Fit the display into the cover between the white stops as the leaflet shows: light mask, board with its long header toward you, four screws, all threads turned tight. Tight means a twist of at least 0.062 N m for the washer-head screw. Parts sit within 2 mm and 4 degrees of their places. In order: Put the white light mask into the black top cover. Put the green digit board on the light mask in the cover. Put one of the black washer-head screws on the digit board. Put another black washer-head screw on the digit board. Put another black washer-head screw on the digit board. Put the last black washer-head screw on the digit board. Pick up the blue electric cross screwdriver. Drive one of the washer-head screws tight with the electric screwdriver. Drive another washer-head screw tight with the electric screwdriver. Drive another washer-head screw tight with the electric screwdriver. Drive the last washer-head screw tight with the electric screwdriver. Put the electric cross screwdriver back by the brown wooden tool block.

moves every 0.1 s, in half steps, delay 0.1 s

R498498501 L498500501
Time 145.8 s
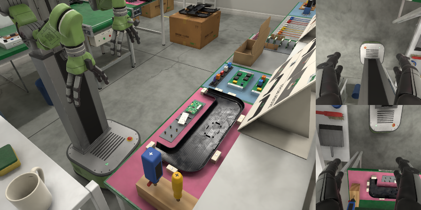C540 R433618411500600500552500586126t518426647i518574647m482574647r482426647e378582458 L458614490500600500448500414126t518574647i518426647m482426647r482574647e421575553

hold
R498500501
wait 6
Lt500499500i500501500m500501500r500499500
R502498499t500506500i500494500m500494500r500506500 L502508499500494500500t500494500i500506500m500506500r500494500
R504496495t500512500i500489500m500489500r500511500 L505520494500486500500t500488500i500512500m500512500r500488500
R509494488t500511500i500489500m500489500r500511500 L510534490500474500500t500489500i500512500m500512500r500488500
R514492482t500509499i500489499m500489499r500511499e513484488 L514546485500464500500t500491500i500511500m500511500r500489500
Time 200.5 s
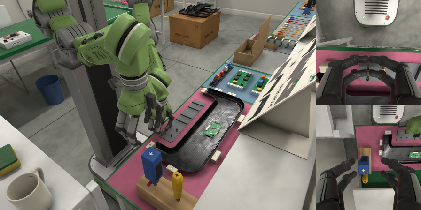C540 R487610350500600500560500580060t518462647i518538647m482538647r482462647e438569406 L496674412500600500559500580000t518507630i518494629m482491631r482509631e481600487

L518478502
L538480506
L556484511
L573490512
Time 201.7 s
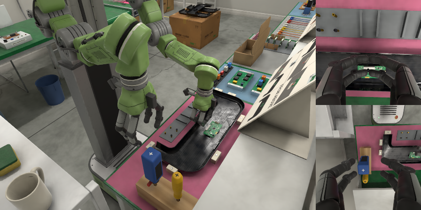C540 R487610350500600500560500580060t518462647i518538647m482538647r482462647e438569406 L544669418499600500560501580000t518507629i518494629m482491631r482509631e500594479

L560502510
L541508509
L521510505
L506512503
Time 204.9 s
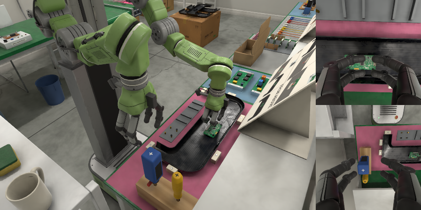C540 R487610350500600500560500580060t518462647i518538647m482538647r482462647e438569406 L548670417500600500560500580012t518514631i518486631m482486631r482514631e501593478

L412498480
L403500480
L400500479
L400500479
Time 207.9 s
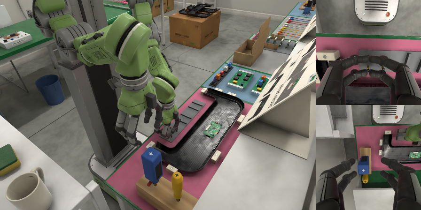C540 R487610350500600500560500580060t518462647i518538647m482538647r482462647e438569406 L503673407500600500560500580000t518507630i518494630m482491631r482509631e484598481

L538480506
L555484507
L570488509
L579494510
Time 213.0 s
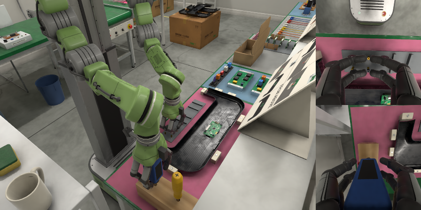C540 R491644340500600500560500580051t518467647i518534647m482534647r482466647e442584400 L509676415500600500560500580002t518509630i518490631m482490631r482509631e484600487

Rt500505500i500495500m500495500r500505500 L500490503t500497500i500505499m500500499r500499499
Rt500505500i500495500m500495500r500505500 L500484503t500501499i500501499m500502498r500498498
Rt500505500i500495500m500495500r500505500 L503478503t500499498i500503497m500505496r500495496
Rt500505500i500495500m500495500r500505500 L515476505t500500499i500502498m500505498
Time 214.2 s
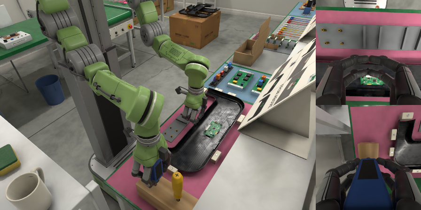C540 R492644340500600501560500580035t519475646i518526646m482526646r482475646e442584400 L536669421499600500560500580000t518507630i518494630m482491632r482508632e494597485

L563504519
L542508513
L522510510
L508512503
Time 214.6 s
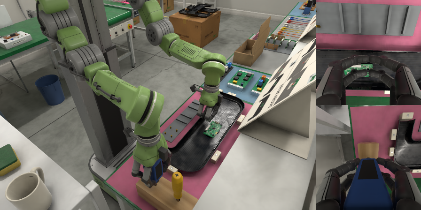C540 R492644340500600500560500580035t519475646i518526646m482526646r482475646e442584400 L548670425500600500560500580000t518507630i518494630m482491632r482508632e499596483

L500514503
L499512501
L499512501
L499510501
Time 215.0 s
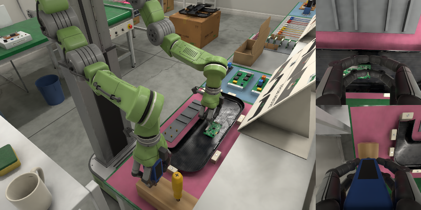C540 R492644340500600500560500580035t519475646i518526646m482526646r482475646e442584400 L549674425500600500560500580000t518507630i518494630m482491632r482508632e499596482

L500508503
L500504503
L499502501
L499500501
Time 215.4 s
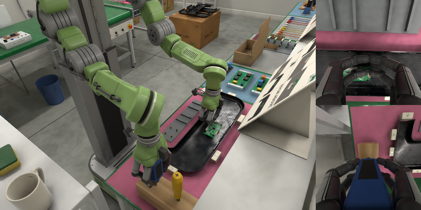C540 R492644340500600500560500580035t519475646i518526646m482526646r482475646e442584400 L549675425500600500560500580000t518507630i518494630m482491632r482509632e500596482

hold
hold
hold
hold
R499494501
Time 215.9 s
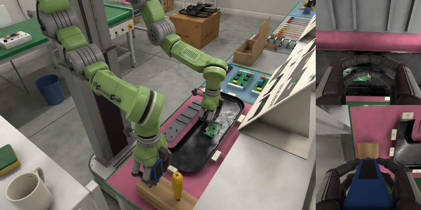C540 R492644340500600500560500580035t519475646i518526646m482526646r482475646e442584400 L549675425500600500560500580000t518507630i518494630m482491631r482509632e500596482

hold
hold
hold
R500490503
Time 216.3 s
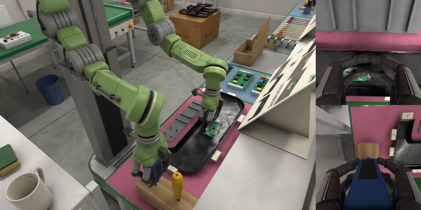C540 R492644340500600501560500580035t519475646i518526646m482526646r482475646e442584400 L549676425500600500560500580000t518507630i518494630m482491631r482509632e500596482

R500484503 Lt500501500i500500499m500503498r500497498
R499474501 L499494501t500504500i500496500m500499498r500501498
R499466501 L500486503500502500500t500506501i500493501m500496499r500505499
R500458503 L500472503i500493501m500495499r500505499
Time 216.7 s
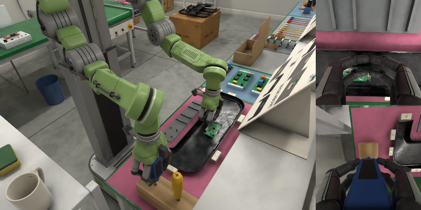C540 R492641340500600500560500580036t519475646i518526646m482526646r482475646e442583400 L549675425500600500560500580001t518510630i518492630m482491630r482509631e499596482

R500454503 L501464507500506500500
R498452504 L508456517500518500500
R498452504 L516452526500532500500t500501500
R500454503 L525452537500548500500
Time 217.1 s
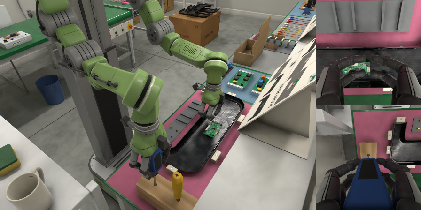C540 R491632340500600500560500580035t519475646i518526646m482526646r482475646e443579400 L550667427500600500567500574011t518513631i518486631m482486630r482514630e499596485

R503460506 L532454547501560501500
R512470516 L536462554501570501500
R521480527 L541468560500576500500
R533488540 L542478562500582500500
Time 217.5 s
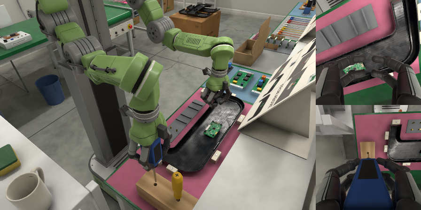C540 R493625342500600500560500580035t519475646i518526646m482526646r482475646e444577400 L557658437500600499593500536012t518514631i518486631m482486630r482514630e500595489

R544494552 L544488563501584499500
R556496562 L541496560501580499500
R564496571e526496523 L538498557501574499500e508498506
R570496577e529496523 L534498550501566499500
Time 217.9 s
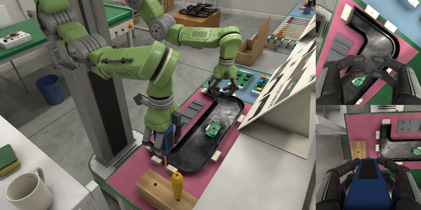C540 R504624354500600500560500580035t519475646i518526646m482526646r482475646e448577404 L567656449500600499597500477012t518514631i518486631m482486630r482514630e502594493

R572498583e533500524 L528498542500556500500
R575496586e539498522 L520498531500542500500
R576496587e543492523 L510500520501526499500
R578496586 L504498510501512499500
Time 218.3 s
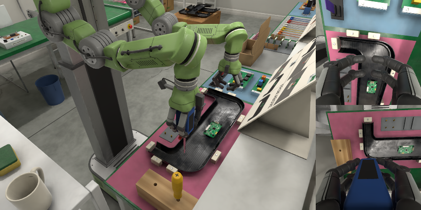C540 R521624371499600500560500580035t519475646i518526646m482526646r482475646e456576410 L572656457500600499582500443012t518514631i518486631m482486630r482514630e504593494

R576496585
R571496579 L499498501
R564496574
R558498567
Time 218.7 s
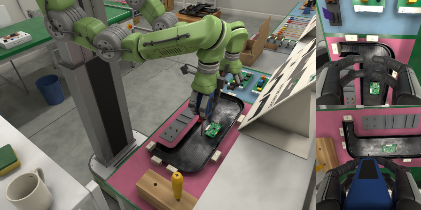C540 R537624389499600500560501580035t519475646i518526646m482526646r482475646e467574414 L573656458500600500580500440012t518514631i518486631m482486630r482514630e504593495

R548504556
R539516543
R528526531
R516532518500500497500
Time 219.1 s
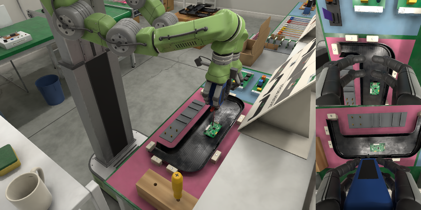C540 R548627400499600500560501580035t519475646i518526646m482526646r482475646e474573418 L573656458500600500580500440012t518514631i518486631m482486630r482514630e504593495

R504534504
R497534500
R496528498
R496520498
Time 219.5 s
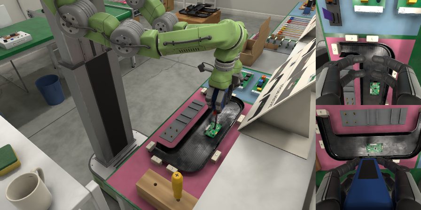C540 R549635402499600500560500580035t519475646i518526646m482526646r482475646e474575418 L573656458500600500580500440012t518514631i518486631m482486630r482514630e504593495

R496512498
R497506500
hold
hold
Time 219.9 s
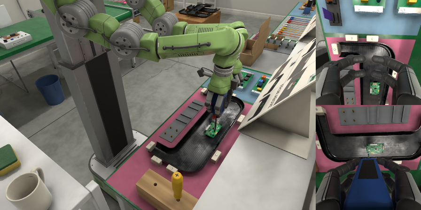C540 R549638402500600500560500580035t519475646i518526646m482526646r482475646e473576418 L573656458500600500580500440012t518514631i518486631m482486630r482514630e504593495

hold
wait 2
R494498497 L496496498
hold
hold
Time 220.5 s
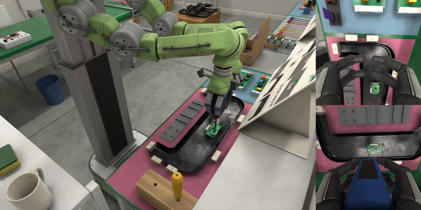C540 R549639402500600500560500580035t519475646i518526646m482526646r482475646e473576418 L573655458500600500580500440012t518514631i518486631m482486630r482514630e504593495

hold
hold
L497498500
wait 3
R494502503
R491508502
R493510501
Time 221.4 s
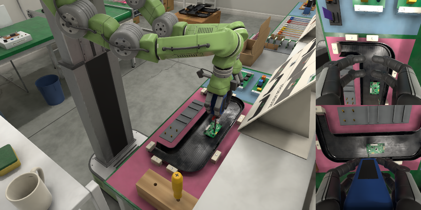C540 R549640402500600500560500580035t519475646i518526646m482526646r482475646e473577418 L573655458500600500580500440012t518514631i518486631m482486630r482514630e504593494

R496506498
R497506500
R496508501
R496508501
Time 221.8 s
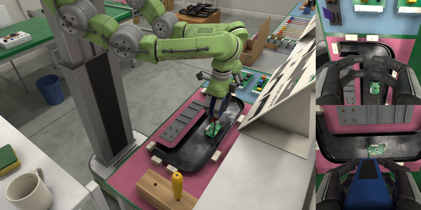C540 R548642402500600500560500580035t519475646i518526646m482526646r482475646e473577418 L573655458500600500580500440012t518514631i518486631m482486630r482514630e504593494

R497508500
R496510501
R494512500
R494514500
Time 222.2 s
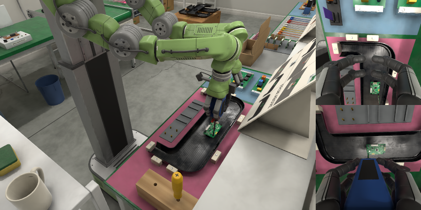C540 R549642402501600500560500580035t519475646i518526646m482526646r482475646e473577418 L573655458500600500580500440012t518514631i518486631m482486630r482514630e504593494

hold
R494516500
R494516500
hold
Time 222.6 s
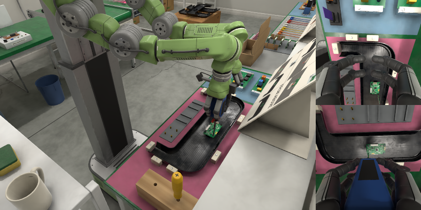C540 R549643402500600500560500580035t519475646i518526646m482526646r482475646e473577418 L573655458500600500580500440012t518514631i518486631m482486630r482514630e504593494

R493516501
hold
R493516501
hold
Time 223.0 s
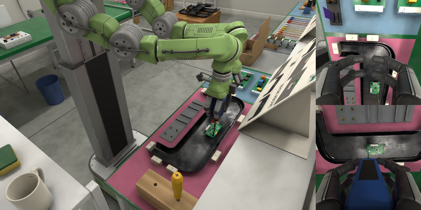C540 R549643402500600500560500580035t519475646i518526646m482526646r482475646e473577418 L573655458500600500580500440012t518514631i518486631m482486630r482514630e504593494

R493516501
hold
hold
hold
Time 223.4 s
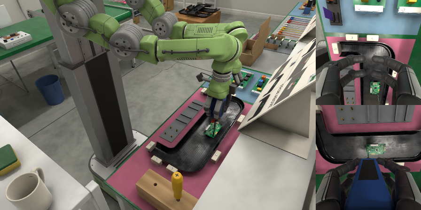C540 R549643402500600500560500580035t519475646i518526646m482526646r482475646e473577418 L573655458500600500580500440012t518514631i518486631m482486630r482514630e504593494

hold
Ri501463483m501463483r501535485
hold
hold
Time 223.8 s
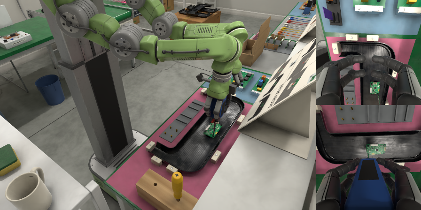C540 R549643402500600500560500580035t519475646i518526646m482526646r482475646e473577418 L573655458500600500580500440012t518514631i518486631m482486630r482514630e504593494

hold
hold
hold
hold
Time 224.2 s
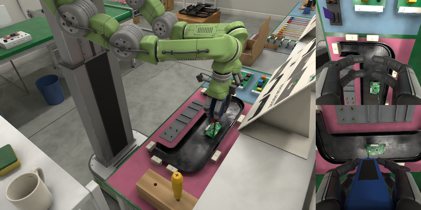C540 R549643402500600500560500580035t519475646i518526646m482526646r482475646e473577418 L573655458500600500580500440012t518514631i518486631m482486630r482514630e504593494

hold
hold
hold
hold
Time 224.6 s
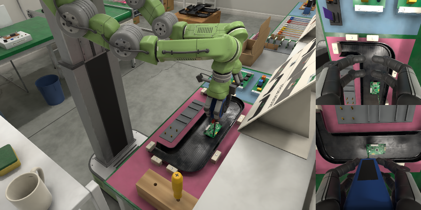C540 R549643402500600500560500580035t519474646i518525646m482526646r482475646e473577418 L573655458500600500580500440012t518514631i518486631m482486630r482514630e504593494

Ri501465484m501463483r501534485
hold
hold
hold
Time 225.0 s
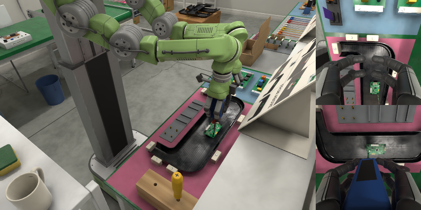C540 R549643402500600500559500581035t518474646i518524645m482527646r482476646e473577418 L573655458500600500580500440012t518514631i518486631m482486630r482514630e504593494

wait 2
R493510501501494501500
R493506501501482501500
R493502501500484500500
R493496501500490500500
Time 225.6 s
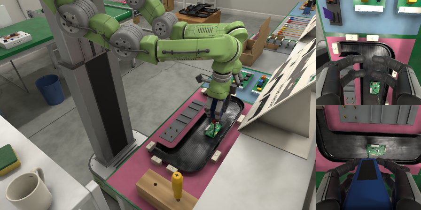C540 R549643402500600500551500586035t519474646i518525646m482526646r482475646e473577418 L573655458500600500580500440012t518514631i518486631m482486630r482514630e504593494

R494488500
R497482500
R497480503
R500484506
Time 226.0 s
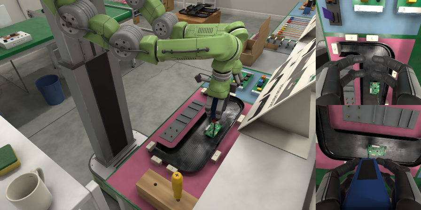C540 R549641402500600500549500587035t519474646i518525646m482526646r482475646e473577419 L573655458500600500580500440012t518514631i518486631m482486630r482514630e504593495

R508486515500504500500
R516490526500508500500
R525494537500510500500
R528496542500512500500
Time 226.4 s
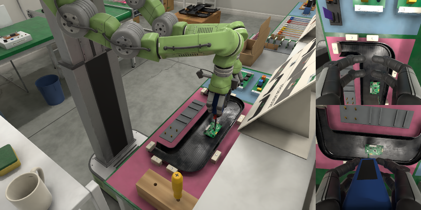C540 R551640406500600500552500585035t519474646i518525646m482526646r482475646e476575420 L573655458500600500580500440012t518514631i518486631m482486630r482514630e504593494

R529494544501512499500
R526496541501510499500
R520496531499508499500
R510496520499506499500
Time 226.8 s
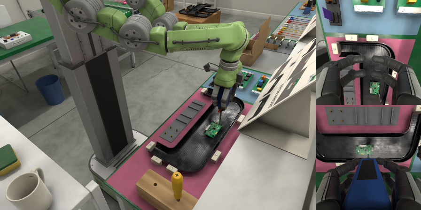C540 R558640415499600500559500581035t519474646i518525646m482526646r482475646e482571424 L573655458500600500580500440012t518514631i518486631m482486630r482514630e504593495

R502498509
R497500500
R496502498
R496504498
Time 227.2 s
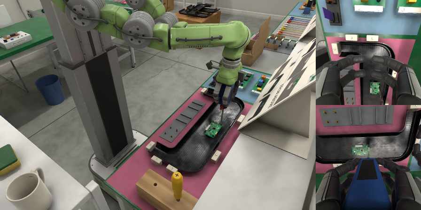C540 R559640417500600499561501579035t519474646i518525646m482526646r482475646e482570424 L573655458500600500580500440012t518514631i518486631m482486630r482514630e504593494

R497506500
R497506500
R497508500
R496510501i501465485m501463483r501535485
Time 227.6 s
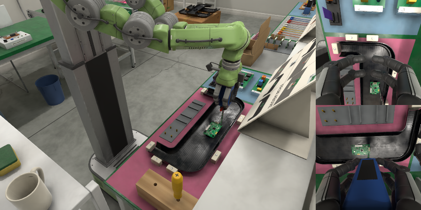C540 R560642417500600499561500580035t519474646i518525646m482526646r482475646e483570424 L573655458500600500580500440012t518514631i518486631m482486630r482514630e504593494

R493510501i501465485m501463483r501535485
R493514501
Ri501465485m501463483r501535485
R493516498i501465485m501463483r501535485
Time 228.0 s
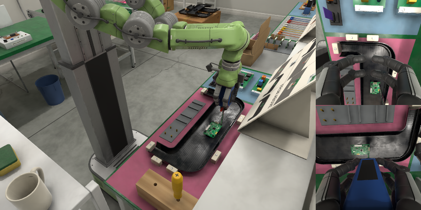C540 R560642417501600499561500580035t519474646i518525646m482526646r482475646e483570424 L573655458500600500580500440012t518514631i518486631m482486630r482514630e504593494

Ri501465485m501463483r501535485
R492518500i501465485m501463483r501535485
Ri501465485m501463483r501535485
Ri501465485m501463483r501535485
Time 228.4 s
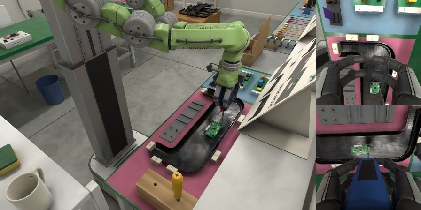C540 R560643417500600499561500580035t519474646i518525646m482526646r482475646e484570424 L573655458500600500580500440012t518514631i518486631m482486630r482514630e504593494

R492518500i501465485m501463483r501535485
Ri501465485m501463483r501535485
Ri501465485m501463483r501535485
Ri501465485m501463483r501535485
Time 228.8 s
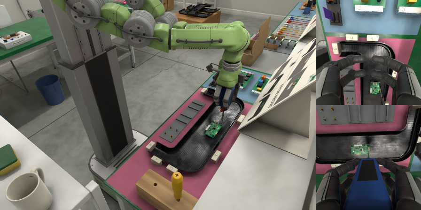C540 R560643416500600499561500580035t519474646i518525646m482526646r482475646e484569424 L573655458500600500580500440012t518514631i518486631m482486630r482514630e504593494

Ri501465485m501463483r501535485
Ri501465485m501463483r501535485
Ri501465485m501463483r501535485
Ri501465485m501463483r501535485
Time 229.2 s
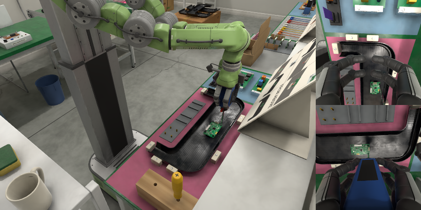C540 R560643416500600499561500580035t519474646i518525646m482526646r482475646e484569424 L573655458500600500580500440012t518514631i518486631m482486630r482514630e504593494

Ri501465485m501463483r501535485
Ri501465485m501463483r501535485
Ri501465485m501463483r501535485
Ri501465485m501463483r501535485
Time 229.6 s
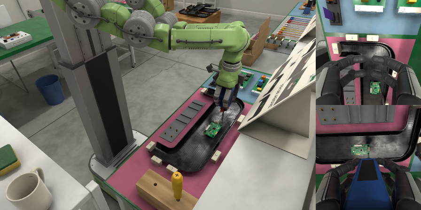C540 R560643416500600499561500580035t519474646i518525646m482526646r482475646e484570424 L573655458500600500580500440012t518514631i518486631m482486630r482514630e504593494

Ri501465484m501463482r501535484
Rt499526490i501465484m501463482r501535484
Ri501465485m501463483r501535485
Ri501465485m501463483r502535485
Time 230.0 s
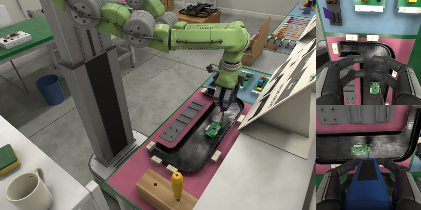C540 R560643416500600499561500580035t518474646i518525646m482526646r482475646e484570424 L573655458500600500580500440012t518514631i518486631m482486630r482514630e504593494

Ri502465485m501463483r502535485
Ri501465485m501463483r501535485
Ri501465485m501463483r501535485
Ri501466485m501463483r501534485
